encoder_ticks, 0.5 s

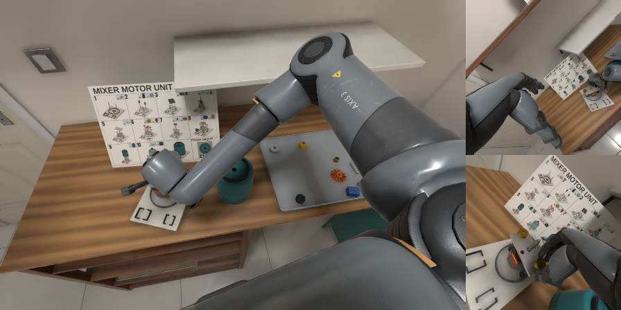R joints 85 33 -109 114 35 -71 121, 490 44 1028, 0 -1 -100, 100 -2 0, 26, tips 17 24 123, 25 66 124, 6 66 125, -13 40 66. L joints 16 89 43 124 110 -104 25, 390 328 1486, 0 1 -100, -94 34 0, 96, tips 17 13 122, 29 -106 123, 6 -107 125, -18 -107 121. Torso joints 841. Base. Head -20 54. Camera 120 -25 1587, 56 -20 -80, -34 -94 0
3019,2428,803,3349,2447,1237,3420,26,17,24,123,25,66,124,6,66,125,-13,40,66,2235,3057,2534,3458,3297,870,2335,96,17,13,122,29,-106,123,6,-107,125,-18,-107,121,841,0,0,2048,1824,2657

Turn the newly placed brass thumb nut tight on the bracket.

3016,2415,812,3340,2467,1210,3450,2,18,43,118,24,58,122,6,57,122,-13,41,62,2237,3062,2529,3451,3298,872,2331,96,17,13,122,29,-106,123,6,-107,125,-18,-107,121,840,0,0,2048,1824,2657
